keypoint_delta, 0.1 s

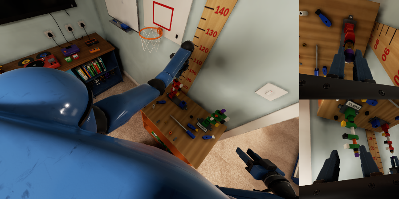R 474 565 44, 8 64 76, -99 0 11, 42. L 224 567 579, 0 100 1, 75 -1 67, 21. Base. Camera 1593, 0 85 53, 100 0 0

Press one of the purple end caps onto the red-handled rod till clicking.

R500500500 L500506500485501487516501514 B500500500
